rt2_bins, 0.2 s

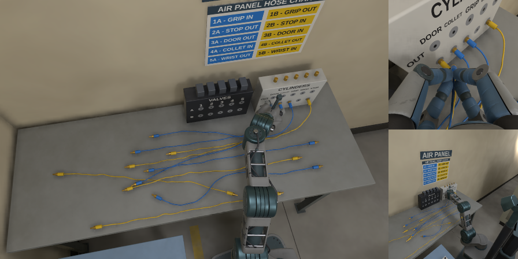R 678 -220 104, 44 -58 -68, -85 -4 -52, 8, tips 0 -13 157, 13 0 158, 0 14 158, -13 0 158. Base. Camera 176 332 1226, 43 -16 -89, -33 -94 1

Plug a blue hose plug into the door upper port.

0 121 128 144 128 128 119 255 128 128 128 128 128 128 128 127 127 128 128 128 128 128 128
